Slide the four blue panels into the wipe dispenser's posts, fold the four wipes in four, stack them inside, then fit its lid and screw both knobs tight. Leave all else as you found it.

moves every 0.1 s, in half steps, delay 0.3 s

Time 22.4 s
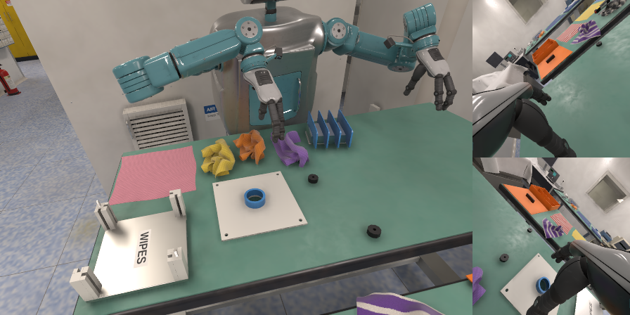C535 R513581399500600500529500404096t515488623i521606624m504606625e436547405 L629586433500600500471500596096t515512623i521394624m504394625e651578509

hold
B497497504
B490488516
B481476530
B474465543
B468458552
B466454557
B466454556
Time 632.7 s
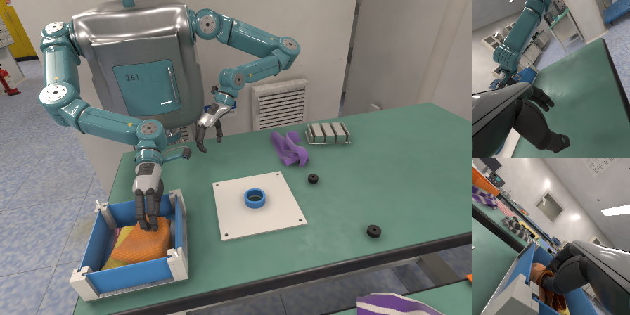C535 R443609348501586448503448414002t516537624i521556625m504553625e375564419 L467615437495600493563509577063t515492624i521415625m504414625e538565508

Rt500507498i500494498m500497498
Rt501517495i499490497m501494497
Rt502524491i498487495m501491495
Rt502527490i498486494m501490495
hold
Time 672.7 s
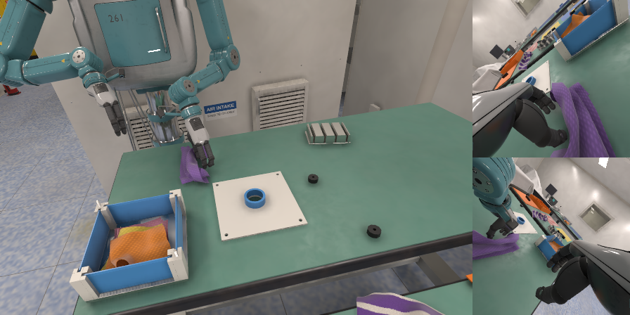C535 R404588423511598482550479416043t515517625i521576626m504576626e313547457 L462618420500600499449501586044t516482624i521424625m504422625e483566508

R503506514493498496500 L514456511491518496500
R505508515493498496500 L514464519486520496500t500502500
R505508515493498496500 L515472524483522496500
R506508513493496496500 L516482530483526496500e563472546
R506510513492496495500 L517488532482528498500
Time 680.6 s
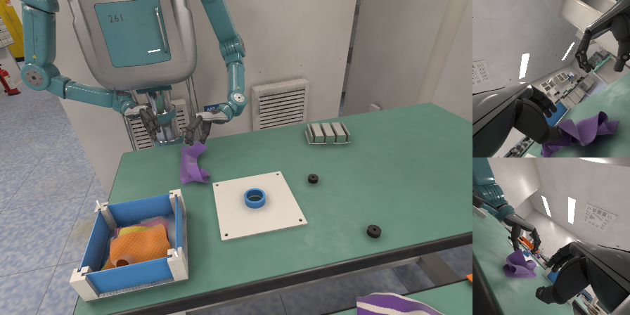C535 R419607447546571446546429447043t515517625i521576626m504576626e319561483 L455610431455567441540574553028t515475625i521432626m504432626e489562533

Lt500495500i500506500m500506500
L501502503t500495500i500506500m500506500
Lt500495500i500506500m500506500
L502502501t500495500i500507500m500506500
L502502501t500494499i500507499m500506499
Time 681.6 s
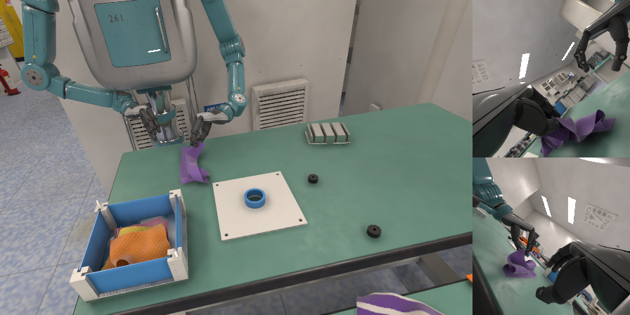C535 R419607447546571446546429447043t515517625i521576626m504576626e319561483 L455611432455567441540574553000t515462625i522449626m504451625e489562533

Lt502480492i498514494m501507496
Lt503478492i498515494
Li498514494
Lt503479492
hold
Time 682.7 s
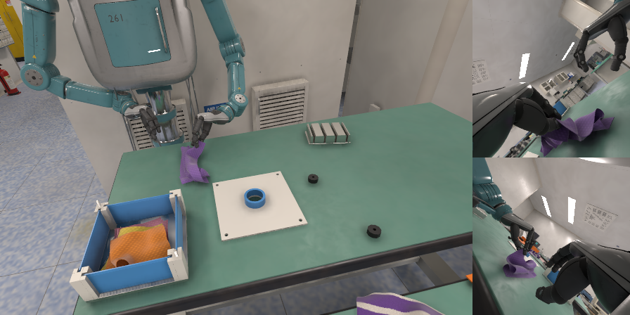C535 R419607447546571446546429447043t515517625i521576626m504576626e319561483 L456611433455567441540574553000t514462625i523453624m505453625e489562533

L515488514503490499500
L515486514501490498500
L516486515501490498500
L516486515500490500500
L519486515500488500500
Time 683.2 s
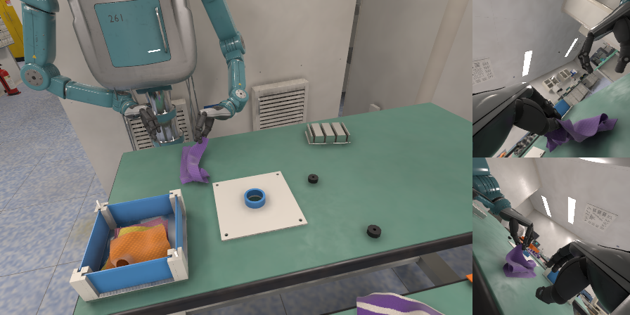C535 R419607447546571446546429447043t515517625i521576626m504576626e319561483 L459608435459568439537574557000t514462625i523453624m505453625e490561539

L519486515502488501500
L519486515503490499500
L519486515501490498500
L521486516501488498500
L521486516503488499500
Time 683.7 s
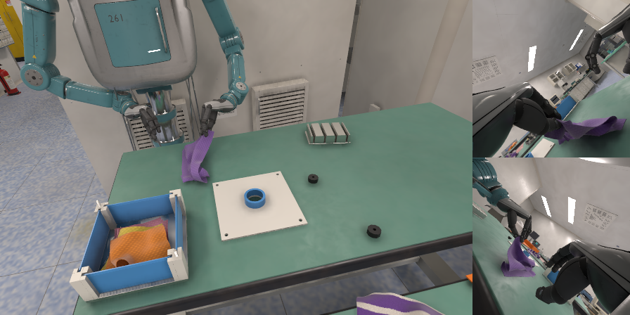C535 R419607447546571446546429447043t515517625i521576626m504576626e319561483 L464604439466568436531573561000t514462625i523453624m505453625e489558546

L519488515503490499500
L518488512501490498500
L517490511500492500500
L511492509500494500500
L508496505500496500500
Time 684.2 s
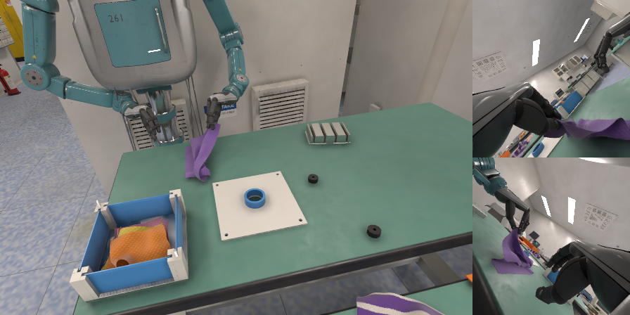C535 R419607447546571446546429447043t515517625i521576626m504576626e319561483 L470601443473570434526571565000t514462625i523453624m505453625e488554553

L503498502
hold
hold
hold
hold
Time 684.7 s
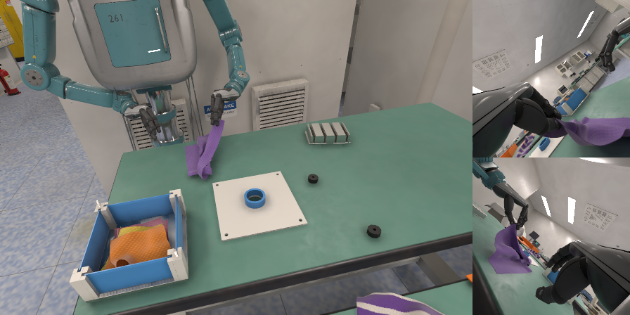C535 R419607447546571446546429447043t515517625i521576626m504576626e319561483 L473599445476570433523571566000t514462625i523453624m505453625e487553556

hold
hold
hold
hold
R502500501501498498500 L498498499
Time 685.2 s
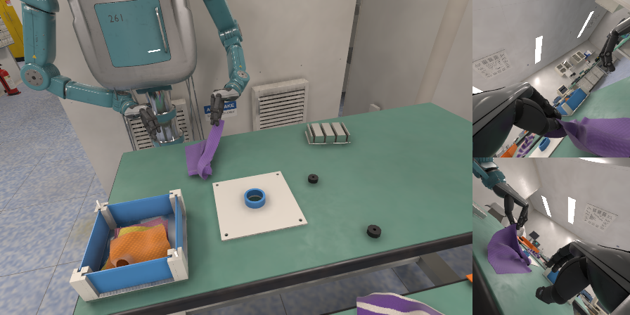C535 R419607447546571446546429447043t515517625i521576626m504576626e319561483 L472599445476570433523571566000t514462625i523453624m505453625e487553556

R504502500502498497500 L497494501501498498500
R509502501504498493500 L496490500
R512502503505498492500 L492486497502498501500
R514504504507498490500 L491482496502496501500
R516504505508498488500 L489478495
R517504506509498487500 L489478495501496498500
R518504505508498488500 L489478495
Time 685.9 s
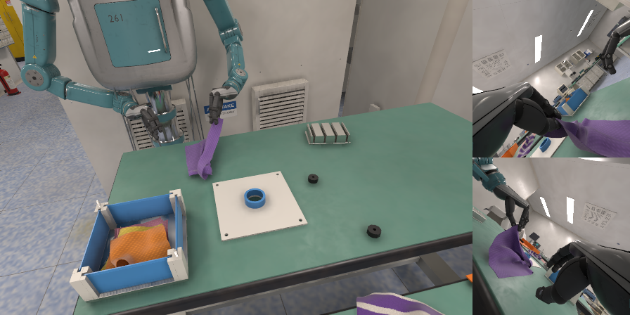C535 R421607448550570449544429445043t515517625i521576626m504576626e320561482 L471597445477571433523570567000t514462625i523453624m505453625e488552557

R518504505508498488500 L487480494503498499500
R518506505510498488500 L485480493503498499500
R519506503510498488500 L485480493503496499500
R519508503509500489500 L485480493
R521508504509500489500 L485482493501498498500
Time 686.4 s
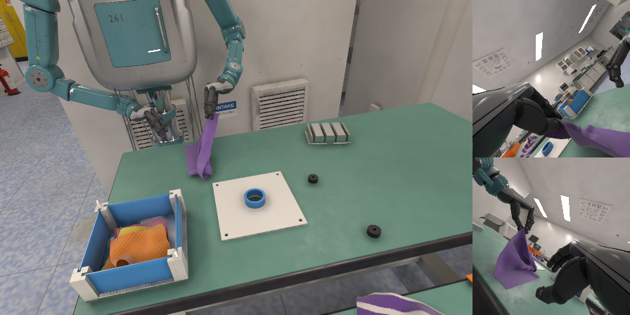C535 R426608449558567455537428441043t515517625i521576626m504576626e323562482 L468592443480572434521569569000t514462625i523453624m505453625e492550558

R521506504509500489500 L487482494501498498500
R518506502508498488500 L487484494503498499500
R515506503507498490500 L488484492
R511504502506500494500 L492490495
R508502503 L494494498500498500500
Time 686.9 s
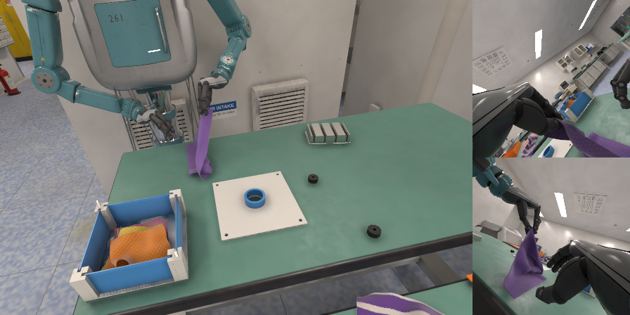C535 R431610450566565461530430435043t515517625i521576626m504576626e328564481 L465587442482574435520567571000t514462625i523453624m505453625e497548556

R502502501501500498500
hold
hold
hold
R504502500504502498500t500497500i500503500m500504500
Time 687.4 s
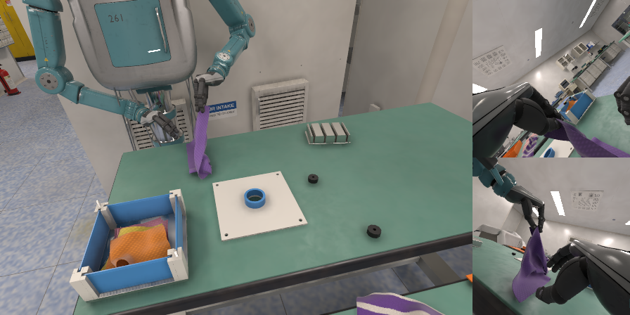C535 R434611451569562464526431432043t515517625i521576626m504576626e331564481 L463584441483574435519567572000t514462625i523453624m505453625e500548554

R509504504507504493500
R515506507512506489500
R520508510517508485500
R521510511520510484500
R524512511519510481500
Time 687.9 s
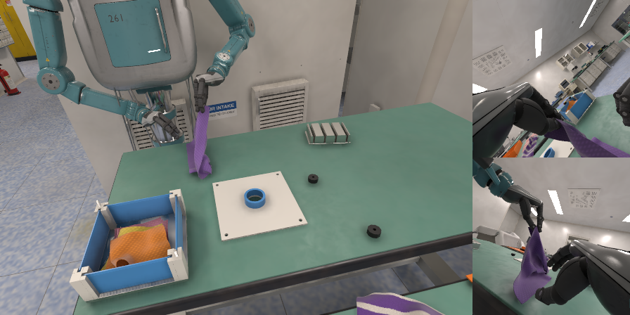C535 R435612452571561465523433429048t515515625i521578626m504579626e332565481 L463584441483574435519567572000t514462625i523453624m505453625e500548554

R523514508518508483500
R523512505515506484500
R522512502514506485500
R522512502513506487500
R521510501512506489500
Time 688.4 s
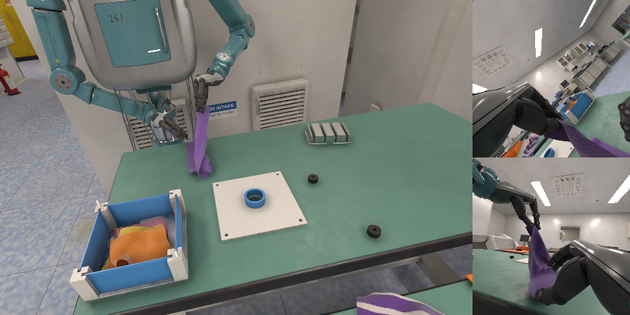C535 R442614454578555469507443418049t515515625i521579626m504580626e340567485 L463584441483574435519567572000t514462625i523453624m505453625e500548554

R521510501511504490500
R518508498507504493500
R516504494505502496500
R513502492
R510502488
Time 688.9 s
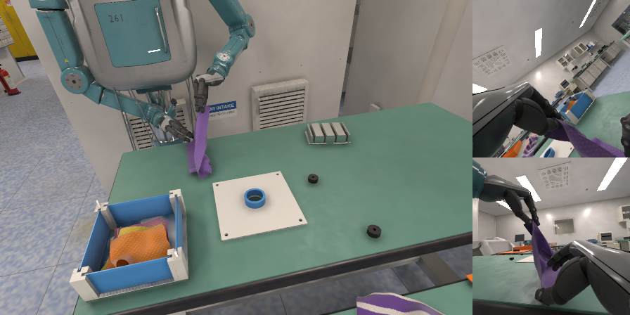C535 R447617455582549471497452412049t515515625i521579626m504580626e349567486 L463584441483574435519567572000t514462625i523453624m505453625e500548554

R510502488500500500500
R509500489
R508500488
R506500487
R506498487
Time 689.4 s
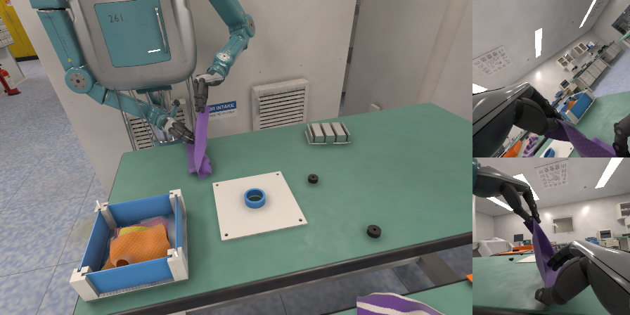C535 R451618452583548471496454411049t515515625i521579626m504580626e353567486 L463584441483574435519567572000t514462625i523453624m505453625e500548554

R506498487
R506498487
R506500487
R504500491
R502500494e503498488
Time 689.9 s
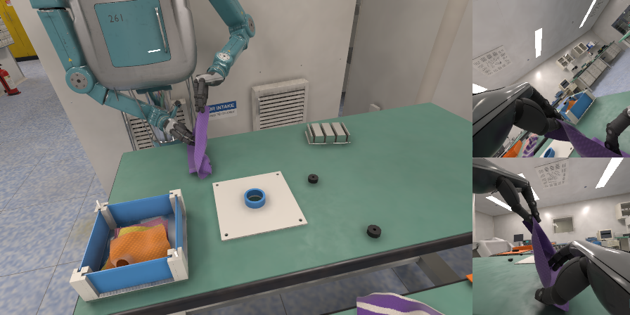C535 R452617449582548471496454412049t515515625i521579626m504580626e355567484 L463584441483574435519567572000t514462625i523453624m505453625e500548554

hold
hold
R500500500
hold
hold
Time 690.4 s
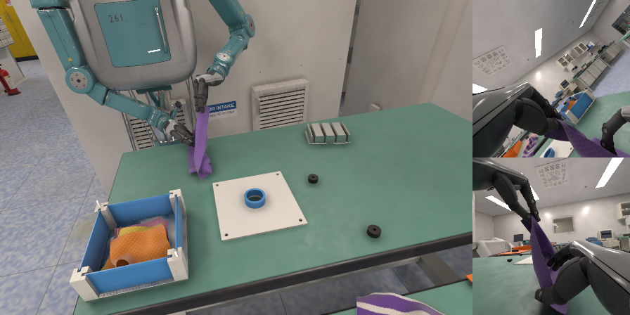C535 R453617447582548471496454411049t515515625i521579626m504580626e356566482 L463584441483574435519567572000t514462625i523453624m505453625e500548554

R498498499500502500500
R497498498500504500500
R494498498498506499500
R492496497498508499500
R491494496499510502500
R491494496499510502500
R491496496497510501500
R491494496497510501500
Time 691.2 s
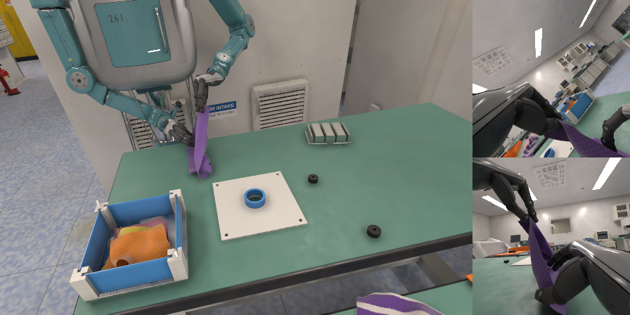C535 R452617446581548467492453412049t515515625i521579626m504580626e356567483 L463584441483574435519567572000t514462625i523453624m505453625e500548554

R491492496497510501500
R489492495499510502500
R489492495499510502500
R489492495499510502500
R492492495497510501500
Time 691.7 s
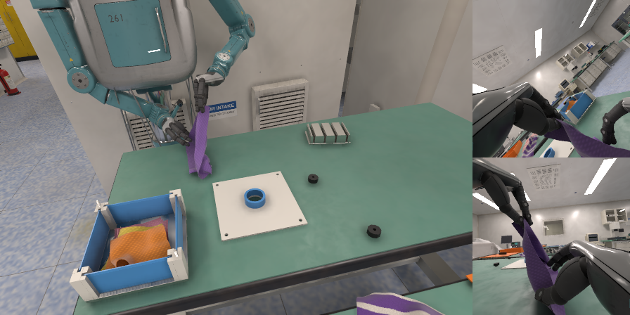C535 R449615445577548459485452414049t515515625i521579626m504580626e356567485 L463584441483574435519567572000t514462625i523453624m505453625e500548554

R492492495497510501500
R491492496499508502500
R491492496499508502500
R492494497499506502500
R497496498500504500500
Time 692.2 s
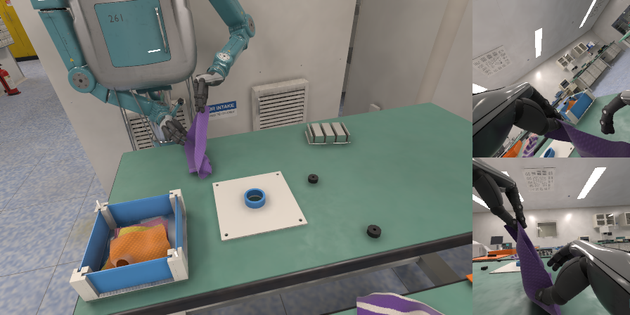C535 R446613443573548451478450416049t515515625i521579626m504580626e355567488 L463584441483574435519567572000t514462625i523453624m505453625e500548554

R497498498500502500500
hold
hold
hold
hold
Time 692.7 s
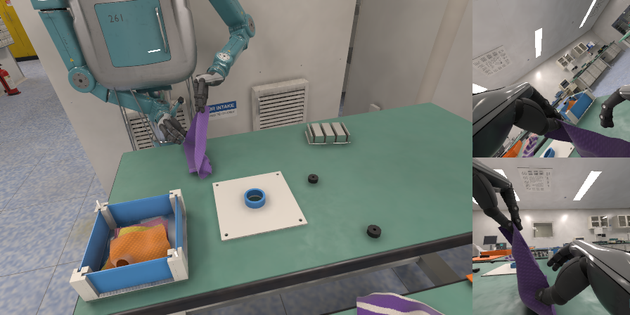C535 R444611442570549448474449418049t515515625i521579626m504580626e355567489 L463584441483574435519567572000t514462625i523453624m505453625e500548554

hold
R502502501t500505500i500496500m500496500
R502504504t500506500i500495500m500494500
Rt500506500i500495500
R501502503t500505500i500494500m500494500
R501502503t500505500i500494500m500494500
R500502504t500505500i500494500m500494500
Rt500505500i500494500m500494500
R499502502t500505500i500494500m500494500
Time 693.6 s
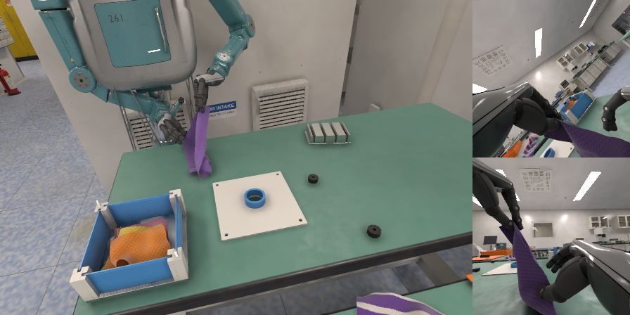C535 R445612443570549448474449418037t515521625i521573626m504573626e355567489 L463584441483574435519567572000t514462625i523453624m505453625e500548554

R501502503t500506500i500494500m500494500
R501504503t500506500i500494500m500494500
R501504503t500505500i500494500m500494500
R501502503t500506500i500494500m500494500
R501500503t500506500i500494500m500494500
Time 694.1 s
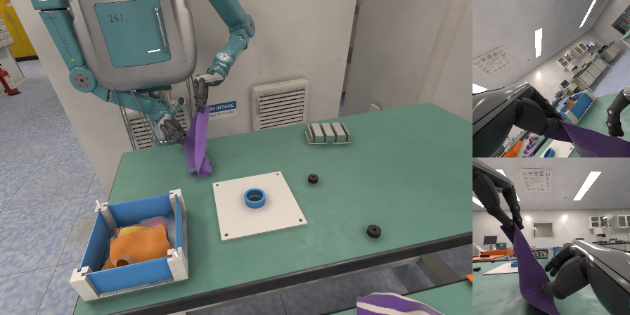C535 R444612444570549448474449418020t515528625i521564626m504564626e355567489 L463584441483574435519567572000t514462625i523453624m505453625e500548554

R501502503t500506499i500493499m500494499
R501502503t500506499i500493499m500494499
R500502504t500505499i500494499m500494499
Rt500504500i500495499
R499502502t500505500i500495499m500496500
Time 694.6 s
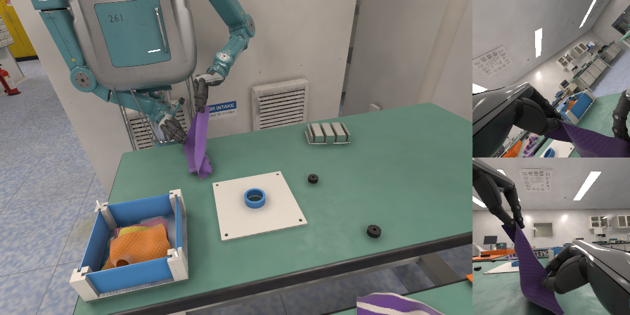C535 R445613444570549448474449418003t516537625i521555626m505555626e356567490 L463584441483574435519567572000t514462625i523453624m505453625e500548554

Rt500506500m500496500
Rt500507498i499495498m500499499
Rt501515495i498490497m500496498
Rt502522491i498486494m500493496
Rt502522491i498485494
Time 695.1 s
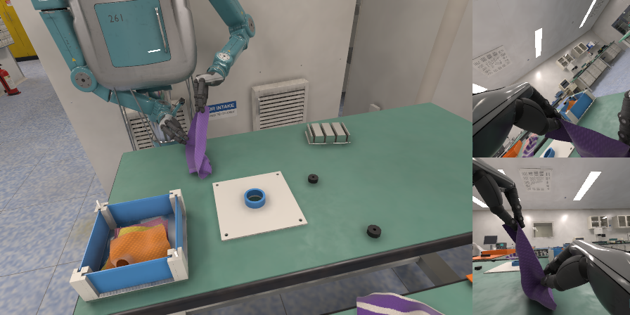C535 R444614445570549448474449418000t515538626i522552626m504549626e356567490 L463584441483574435519567572000t514462625i523453624m505453625e500548554

hold
hold
hold
hold
hold
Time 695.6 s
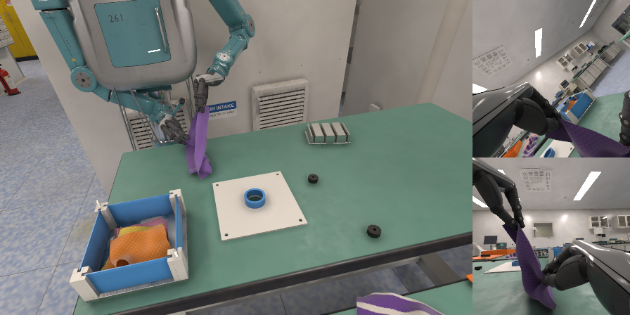C535 R444614445570549448474449418000t515541625i523549625m503548625e356567490 L463584441483574435519567572000t514462625i523453624m505453625e500548554

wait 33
R500498500499500502500 L501498498
R497494498498500503500 L501496498
R494490494500498504500 L500492500
R493486493500496507500 L500490500
R492482490499494509500 L499488497
R490478489499494509500 L500486496e528490487
R489476488499492509500 L501486498502500501500e530488486
R489476488498492511500 L501486498e526490489
